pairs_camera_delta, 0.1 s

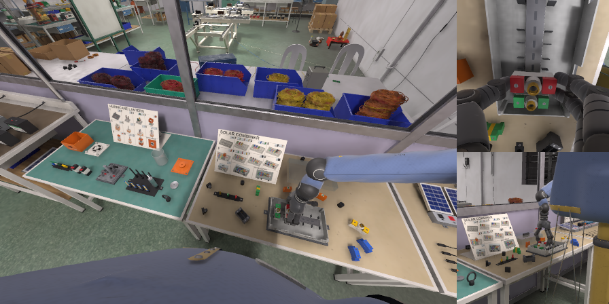R 326 319 817, 1 65 76, -25 74 -63, 69, tips 0 -46 176, 15 46 178, -15 45 178. Base. Camera 905, -1 -64 -77

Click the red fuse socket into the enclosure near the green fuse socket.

position x=+0 y=+1 z=+4 rotation rx=+0.0 ry=+0.0 rz=+0.1 grip=-15 thumb thumb_x=+0 thumb_y=+36 thumb_z=-10 index index_x=+0 index_y=-29 index_z=-6 middle middle_x=+0 middle_y=-29 middle_z=-6 | base forward=+0 left=+0 turn_left=+0.0
